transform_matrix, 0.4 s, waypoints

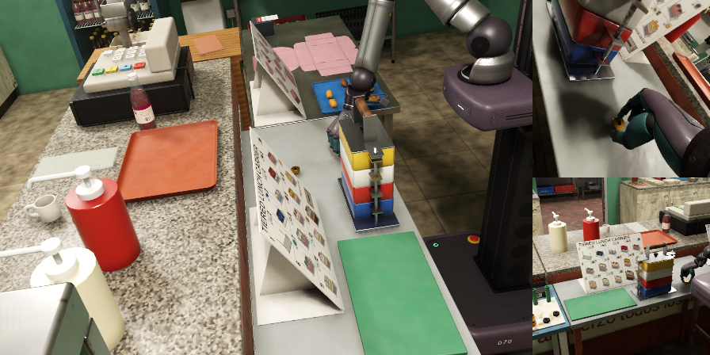R 447 -54 18, 0 0 -100, 77 64 0, 14, tips 15 24 124, 15 63 126, 6 43 74, -10 40 66, -22 39 59. Base. Camera 688 1254 872, 1 -83 -56, -99 7 -13
matrix: -0.641 0.768 -0.002 0.447 0.768 0.641 0.002 -0.054 0.003 0.000 -1.000 0.018; gripper: 0.014; thumb: 0.015 0.024 0.124; index: 0.015 0.063 0.126; middle: 0.006 0.043 0.074; ring: -0.010 0.040 0.066; little: -0.022 0.039 0.059
base: 0.000 0.000 0.000

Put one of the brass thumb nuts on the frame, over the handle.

matrix: -0.639 0.769 -0.004 0.447 0.769 0.639 0.002 -0.055 0.004 -0.002 -1.000 0.020; gripper: 0.000; thumb: 0.016 0.038 0.121; index: 0.017 0.053 0.122; middle: 0.006 0.043 0.070; ring: -0.010 0.040 0.062; little: -0.020 0.040 0.056
